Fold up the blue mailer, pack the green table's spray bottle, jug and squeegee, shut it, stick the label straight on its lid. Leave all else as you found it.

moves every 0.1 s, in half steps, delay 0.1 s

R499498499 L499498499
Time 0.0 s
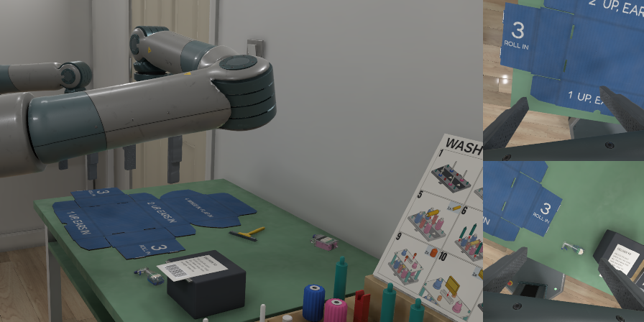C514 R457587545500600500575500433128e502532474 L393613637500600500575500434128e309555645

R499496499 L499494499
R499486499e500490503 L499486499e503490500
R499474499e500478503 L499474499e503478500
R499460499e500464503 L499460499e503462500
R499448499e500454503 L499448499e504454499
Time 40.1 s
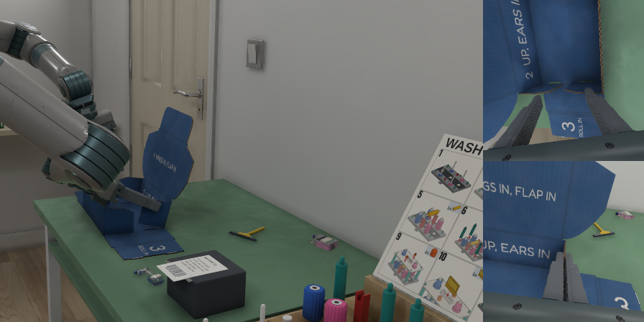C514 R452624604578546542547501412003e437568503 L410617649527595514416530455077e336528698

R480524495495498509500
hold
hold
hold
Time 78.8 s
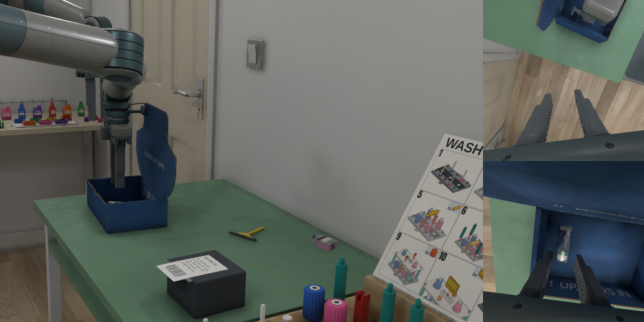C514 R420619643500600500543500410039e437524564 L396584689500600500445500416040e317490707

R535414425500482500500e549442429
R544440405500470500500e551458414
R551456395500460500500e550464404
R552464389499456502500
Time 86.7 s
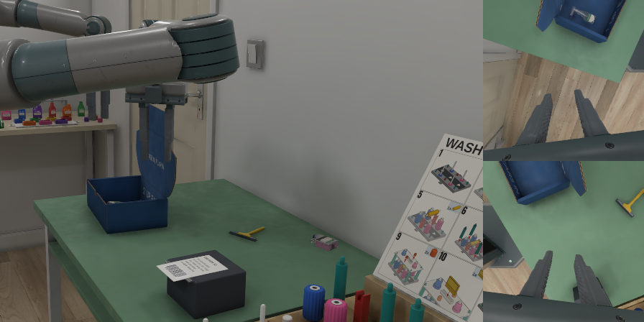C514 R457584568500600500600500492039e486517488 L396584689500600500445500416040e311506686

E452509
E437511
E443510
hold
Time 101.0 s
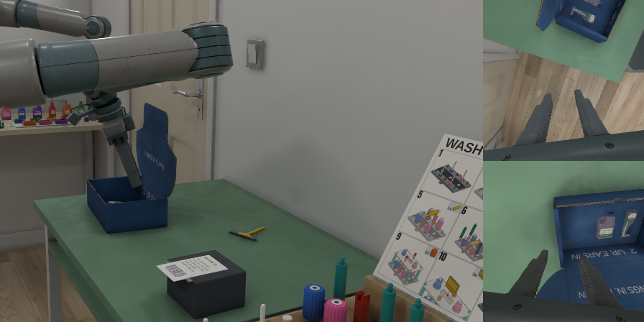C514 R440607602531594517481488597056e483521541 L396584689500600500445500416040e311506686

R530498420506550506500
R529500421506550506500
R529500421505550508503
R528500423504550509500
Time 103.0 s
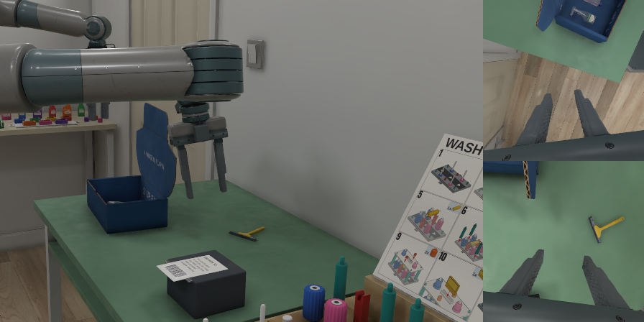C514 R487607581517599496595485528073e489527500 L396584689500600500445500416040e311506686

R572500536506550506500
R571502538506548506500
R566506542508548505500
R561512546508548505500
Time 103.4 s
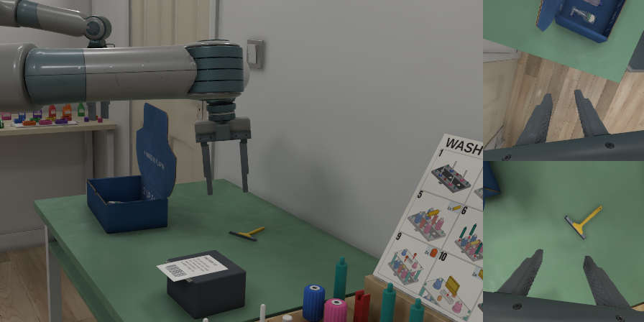C514 R500607588510599495599490496073e489527507 L396584689500600500445500416040e311505686

R552524548507550504500
R544538547506550506500
R536552544506550506500
R529562540508550505500
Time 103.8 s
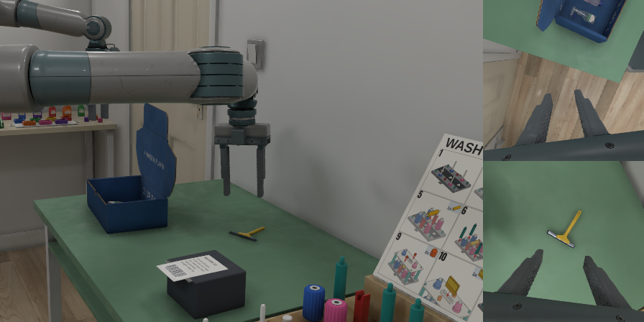C514 R508612595506600496596494471073e489530513 L396584689500600500445500416040e311505686

R523566534507550504500e497536546
R521570530508548505500
R516558522507540504500
R510536514503526502500
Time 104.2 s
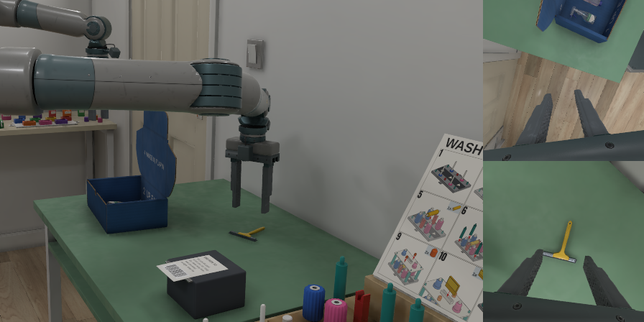C514 R512623601501600499584499445073e489536520 L396584689500600500445500416040e311506686

R503514507
hold
hold
hold
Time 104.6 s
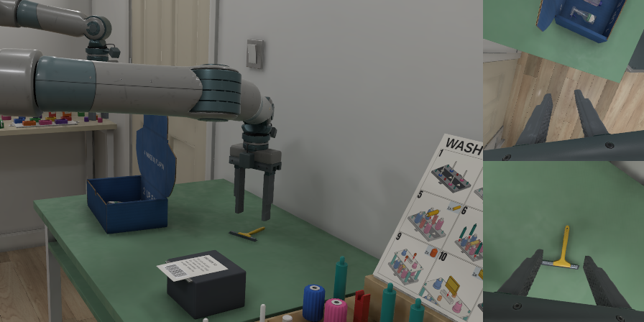C514 R513627602500600500579500439073e488539523 L396584689500600500445500416040e311506686

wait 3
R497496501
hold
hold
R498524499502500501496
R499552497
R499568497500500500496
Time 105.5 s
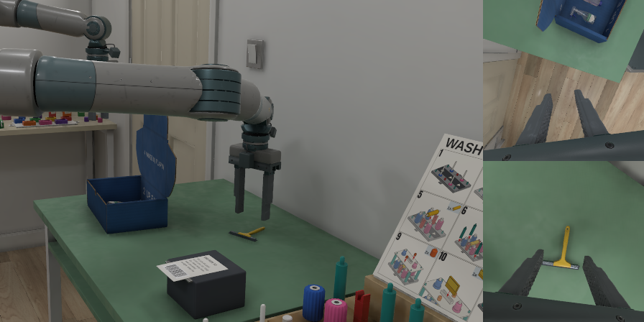C514 R513627602500600500579500439069e488539523 L396584689500600500445500416040e311506686

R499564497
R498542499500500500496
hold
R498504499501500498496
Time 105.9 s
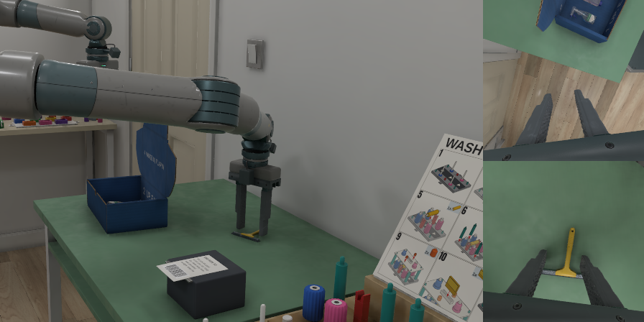C514 R513638602500600500579500439061e488545524 L396584689500600500445500416040e311506686

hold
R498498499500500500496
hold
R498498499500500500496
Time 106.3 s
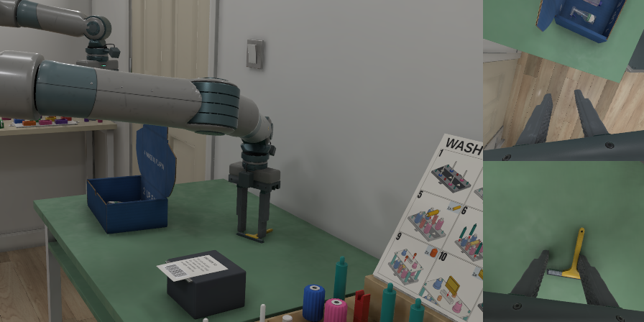C514 R513639602500600500579500439053e488546524 L396584689500600500445500416040e311506686

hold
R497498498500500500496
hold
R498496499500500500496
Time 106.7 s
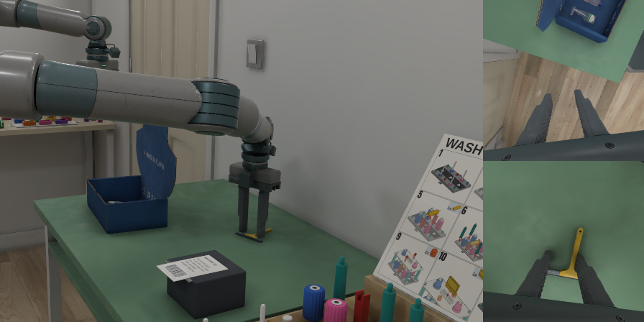C514 R513639602500600500579500439045e488546524 L396584689500600500445500416040e311506686

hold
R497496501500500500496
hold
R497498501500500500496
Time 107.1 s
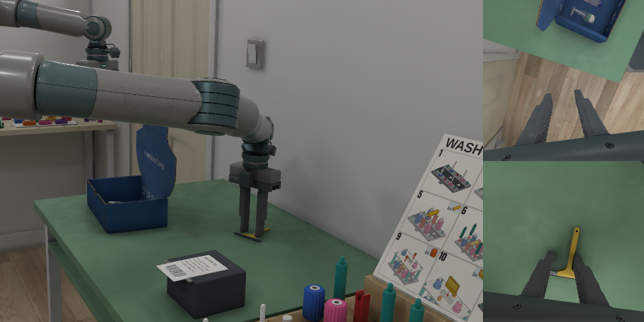C514 R513639602500600500579500439037e488546524 L396584689500600500445500416040e311506686

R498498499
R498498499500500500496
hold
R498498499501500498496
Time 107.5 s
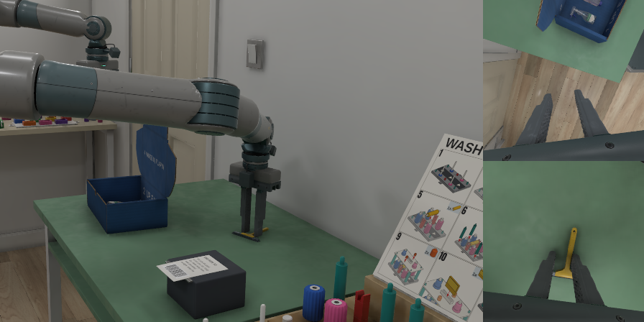C514 R513639602500600500579500439029e488546525 L396584689500600500445500416040e311506686

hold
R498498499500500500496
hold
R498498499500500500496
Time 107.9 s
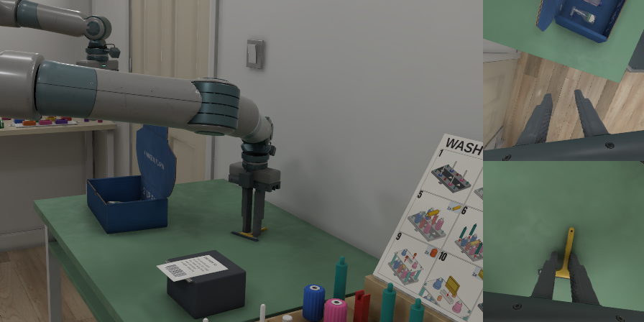C514 R513639602500600500579500439021e488546524 L396584689500600500445500416040e311506686

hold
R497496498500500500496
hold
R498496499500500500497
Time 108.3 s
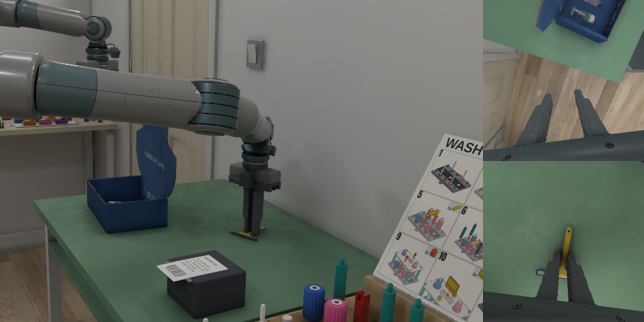C514 R513639602500600500579500439013e488546524 L396584689500600500445500416040e311506686

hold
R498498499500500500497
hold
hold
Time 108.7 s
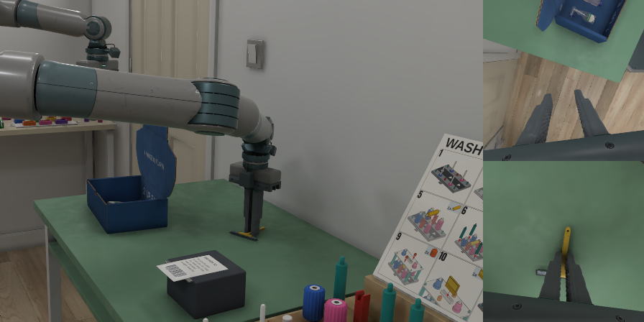C514 R514639602500600500579500439008e488546524 L396584689500600500445500416040e311506686

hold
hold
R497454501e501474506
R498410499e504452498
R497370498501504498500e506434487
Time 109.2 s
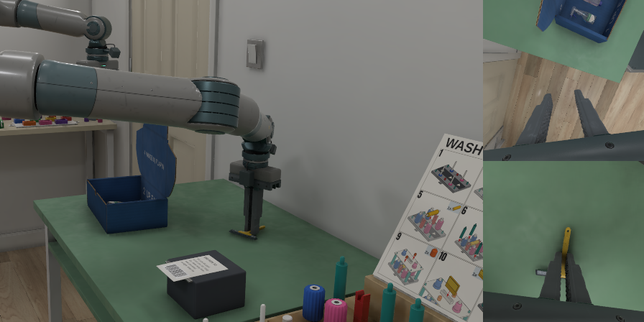C514 R513636602500600500579500439008e488545524 L396584689500600500445500416040e311506686

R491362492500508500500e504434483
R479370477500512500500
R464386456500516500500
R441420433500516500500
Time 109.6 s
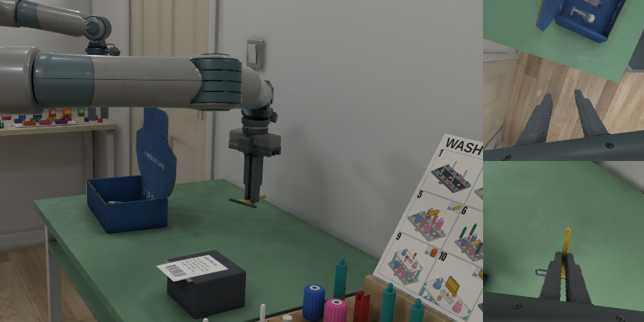C514 R512614600500600501576500435008e489534520 L396584689500600500445500416040e311506686

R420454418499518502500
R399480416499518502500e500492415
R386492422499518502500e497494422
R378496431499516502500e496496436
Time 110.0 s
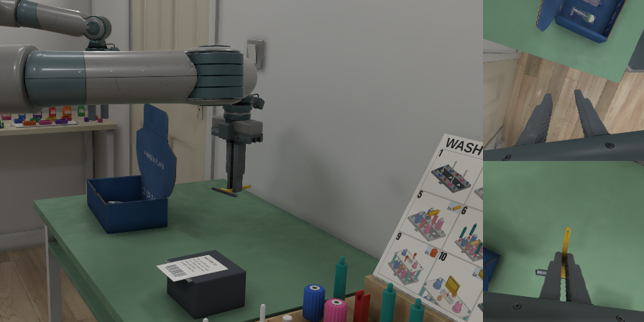C514 R499606588501600501569500428008e489529505 L396584688500600500445500416040e311506686

R373500435499516502500e495498445
R372500437499518502500
R371500439499518502500
R369500445499518502500
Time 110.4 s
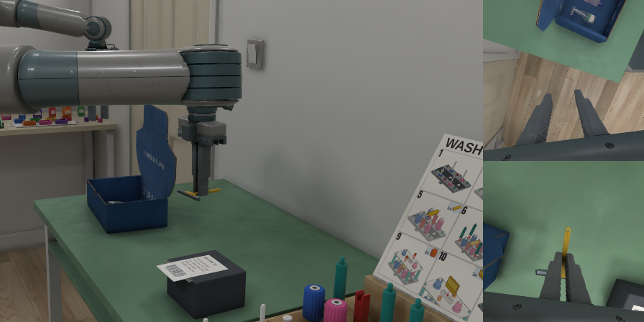C514 R479606577501600501562500421008e489528494 L396584689500600500445500416040e311506686

R368500458499516502500
R372500492498518503500e505494544
R381500533498518503500e509490589
R401500577499518502500e509486627
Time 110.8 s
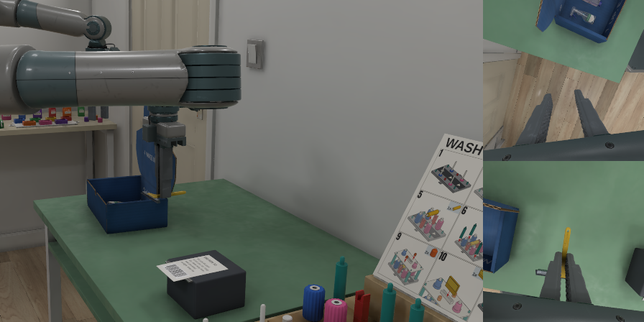C514 R456606573501600500552500415008e489528496 L396584688500600500445500416040e311505686

R421500604499516502500
R437500621499514502500
R443498625501512503500
R447500627502508501500
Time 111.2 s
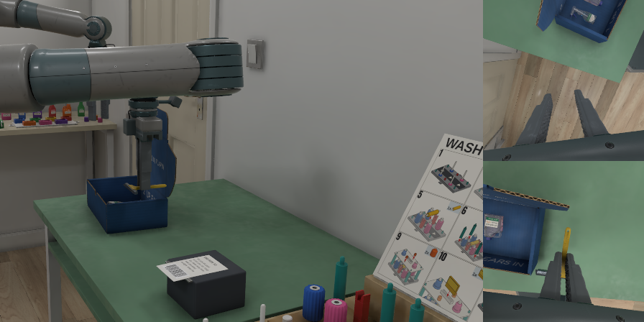C514 R446606589500600499546499411008e489526514 L396584689500600500445500416040e311506686

R448504626
R452524619e467510629
R457550608e465528618
R469584578e471550590
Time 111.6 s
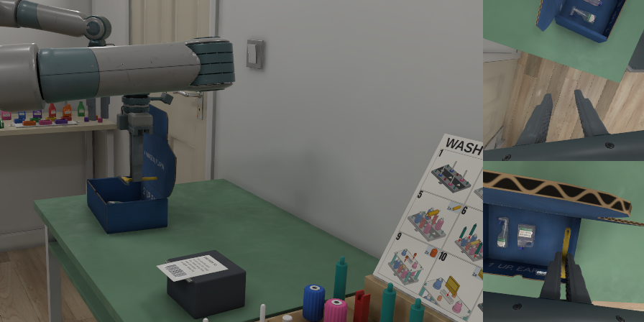C514 R438609610500600499543499410008e485527538 L396584689500600500445500416040e311506686

R480608549e480568561
R492618521
R497614505
R500594500
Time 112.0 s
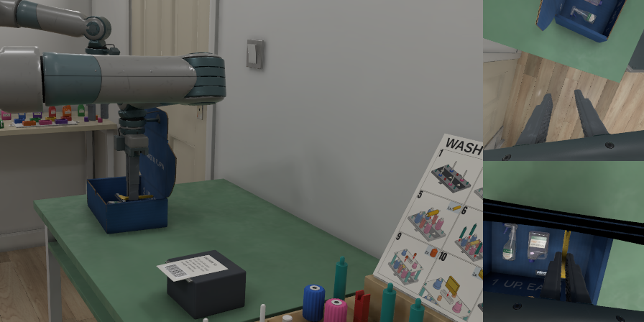C514 R434626618500600499543499410008e481536550 L396584689500600500445500416040e311506686

R499574497
R498544499
hold
R499506497
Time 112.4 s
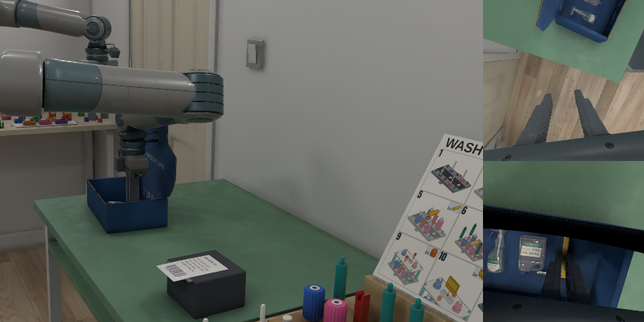C514 R434637618500600500543500410008e480545551 L396584689500600500445500416040e311506686

R499500497
hold
hold
R500498500500500500513
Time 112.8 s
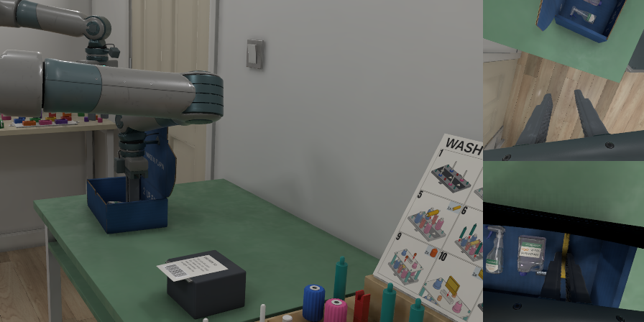C514 R434638618500600500543500410008e480545551 L396584689500600500445500416040e311506686

hold
hold
hold
R499474497500500500503
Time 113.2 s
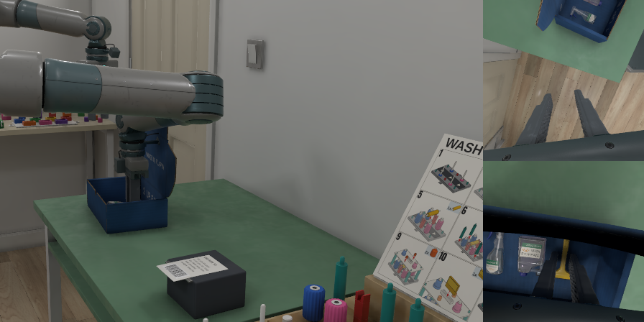C514 R435638618500600500543500410021e480545551 L396584689500600500445500416040e311506686

R499434497e504458498
R499394497e505434496
R498372499e505424492
R499370490500496500504e505424484
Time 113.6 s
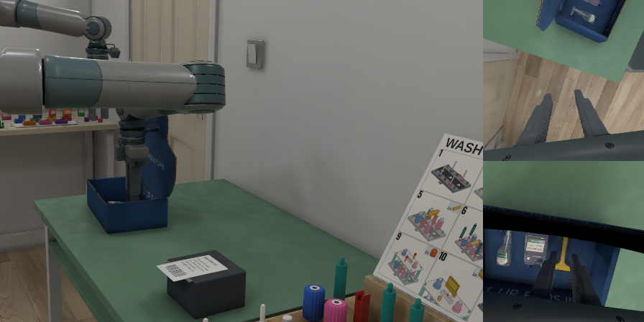C514 R435627618500600500543500410024e481540550 L396584689500600500445500416040e311506686

R506378480500486500500
R514396464500474500500
R522416447498464499500
R529436433498458499504
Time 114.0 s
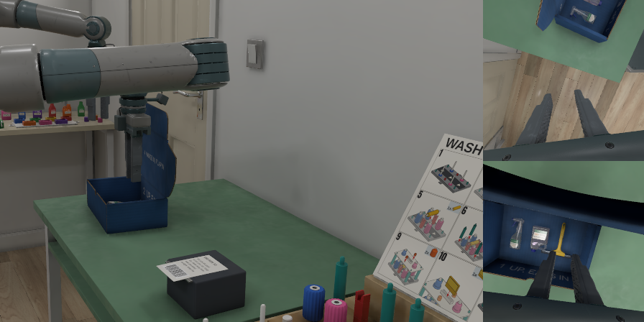C514 R436608615500600501551501414028e482528546 L396584689500600500445500416040e311506686

R534450422498454499500
R537456417499452502500
R536460414499452502500e521484404
R536462414500452500503
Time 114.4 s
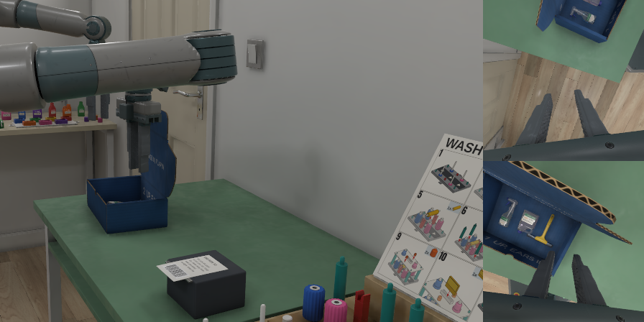C514 R442599603500600501572500430032e486523533 L396584689500600500445500416040e311506686

R535462416498452499500
R535464416498452499500
R537462417498454499500
R535462416500454500503
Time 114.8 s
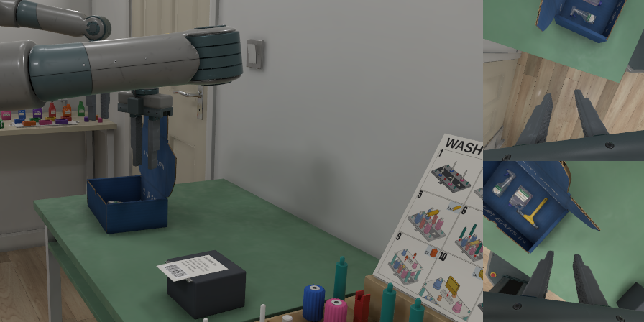C514 R448593589500600501588500453035e488521516 L396584689500600500445500416040e311506686

R535462416500452500500
R535462416498452499500
R535460416498452499500
R528468430498460499500e490498423
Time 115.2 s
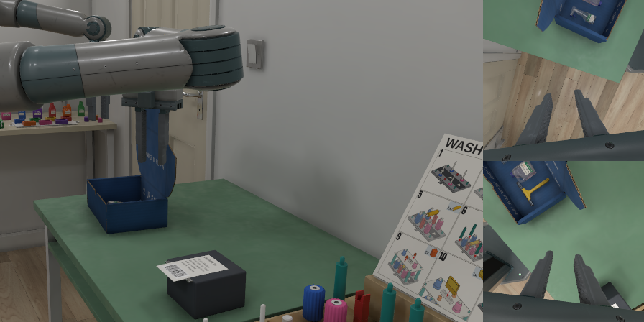C514 R454587575500600501598500478038e488521499 L396584689500600500445500416040e311506686

R516480456
R506490480498488499503
hold
hold
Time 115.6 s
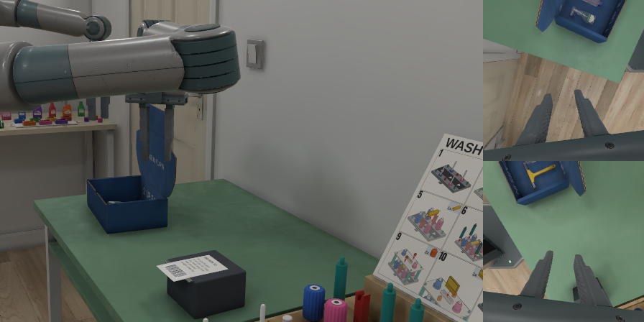C514 R457584568500600501600500492038e487521488 L396584688500600500445500416040e311506686

hold
hold
hold
hold
hold
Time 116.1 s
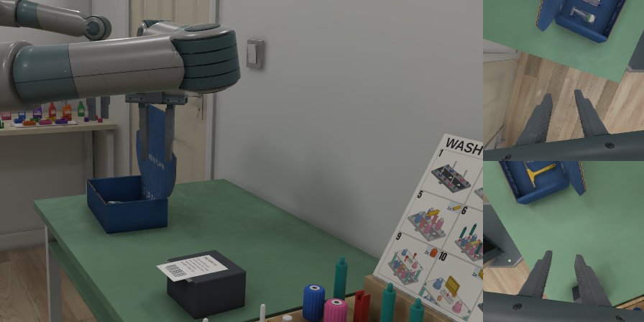C514 R457584568501600500600499493041e487521488 L396584689500600500445500416040e311506686

R498494499 L498494499
R498482499e501484503 L498482499e504486500
R498462499e501466503 L498464499e504468500
R497444501e501448503 L498444499e504452500
R496432500e500442504 L497432498e504444498
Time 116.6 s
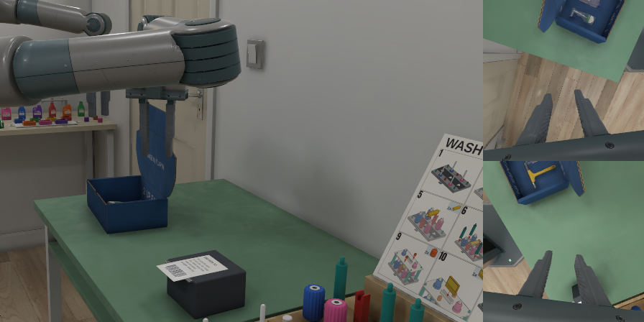C514 R457580568500600500600500493041e487518488 L396580689500600500445500416040e311503686

R496436500e500446504 L496436500e504448498
R498446499e501452503 L497448501e504454500
R498448499e501452503 L497448501e504454500
R498450499e501452503 L498450499e504454500
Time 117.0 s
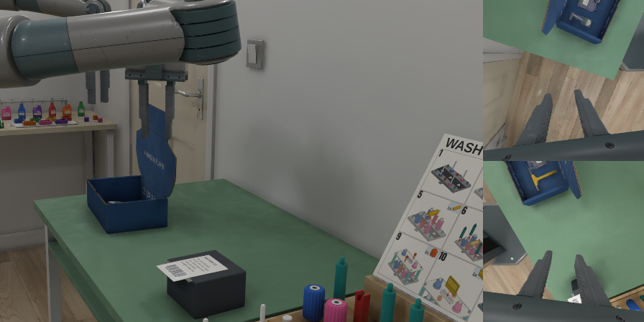C514 R457571568501600500600499493041e487509488 L396571689500600500445500416040e311494686

R498458499e502454504 L498456499e506458502
R497474498e502468504 L497474498e506470502
hold
hold
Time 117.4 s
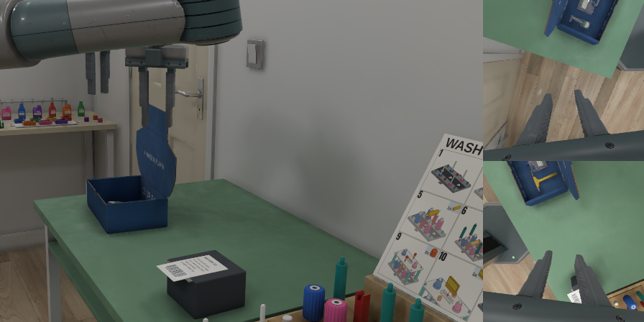C514 R457564568501600500600499493041e487502488 L396564689500600500445500416040e311487686

hold
hold
R497496501
hold
B499503495
